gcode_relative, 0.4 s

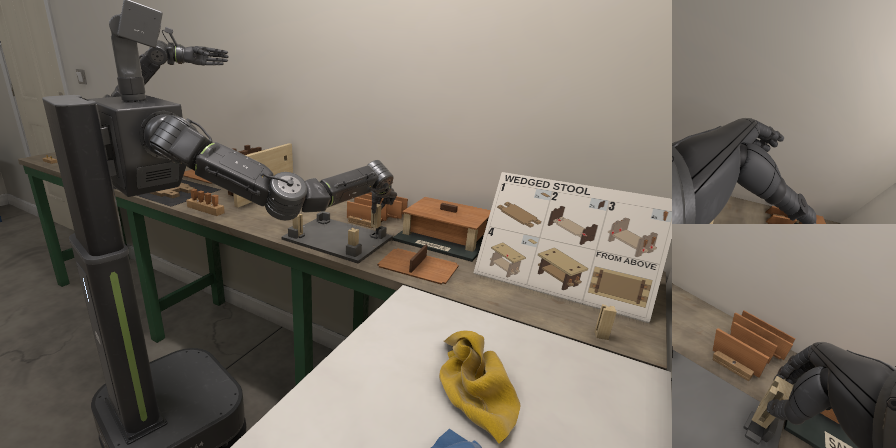R 634 -376 113, 7 32 -94, 96 25 16, 18, tips 12 21 105, 20 52 106, 5 52 105, -9 35 47, -18 35 43. L 436 250 564, 38 -92 -9, -92 -39 1, 81, tips 13 10 103, 18 -89 104, 3 -89 105, -11 -90 102, -24 -88 86. Base. Camera -345 -1298 617, 61 70 -39, 76 -66 0

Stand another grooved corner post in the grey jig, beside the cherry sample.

T1 G91 G1 X3.2 Y-1.8 Z-18.5 A-0.4 B1.2 C0.1 S3.5
